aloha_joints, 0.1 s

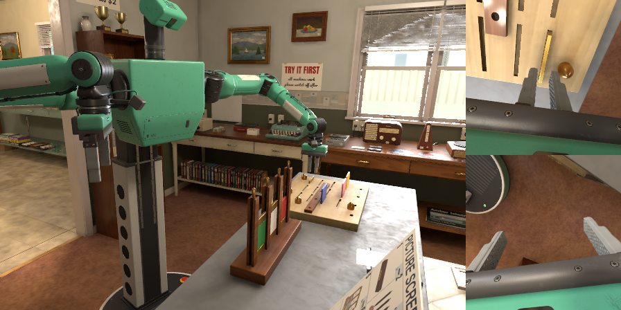R joints 104 81 -94 123 -83 97 -12, 437 -410 321, 0 0 -100, 82 -58 0, 110. L joints 68 93 -96 102 85 -62 -64, 396 611 83, 0 -1 -100, -96 -28 0, 18. Torso joints 724. Base. Camera 1106 -704 527, -66 71 -25, 73 68 1
[1.193, 1.628, -1.676, 1.784, 1.492, -1.089, -1.116, 0.16, 1.808, 1.418, -1.635, 2.149, -1.449, 1.692, -0.218, 1.00, 0.724, 0.000, 0.000, 0.000]

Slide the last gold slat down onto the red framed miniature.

[1.183, 1.619, -1.683, 1.775, 1.490, -1.072, -1.114, 0.16, 1.808, 1.418, -1.635, 2.149, -1.449, 1.692, -0.218, 1.00, 0.724, 0.000, 0.000, 0.000]
